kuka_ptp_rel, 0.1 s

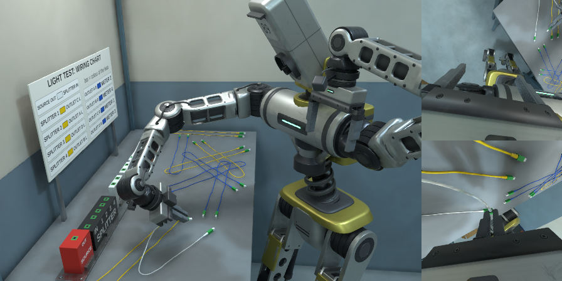R joints 85 25 -109 70 -57 102 -104, 381 -155 65, -71 -1 -71, -38 -83 40, 7. L joints 152 57 -82 135 -27 100 -92, 159 176 387, 8 -5 -100, -1 -100 5, 110. Torso joints 449. Base. Camera 792 742 726, -46 -80 -39, -86 51 -3

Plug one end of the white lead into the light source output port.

R: PTP_REL {A1 0.66, A2 0.10, A3 -0.21, A4 -1.67, A5 1.02, A6 -0.87, A7 7.24}
R: GRIP(0.0)
